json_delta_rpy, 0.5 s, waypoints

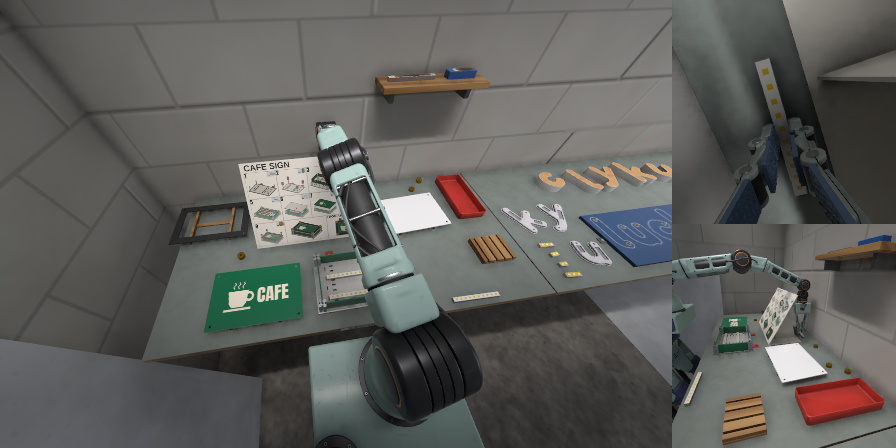R 717 49 24, 0 0 -100, -100 5 0, 13. Base. Head -8 50. Camera -4 124 691, 63 -9 -77, -15 -99 0

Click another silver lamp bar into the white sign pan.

{"arm": {"position": {"x": -18.4, "y": 11.7, "z": 196.2}, "grip": 0.00}, "base": {"forward": -0.1, "left": 0.0, "turn_left": 0.0}}
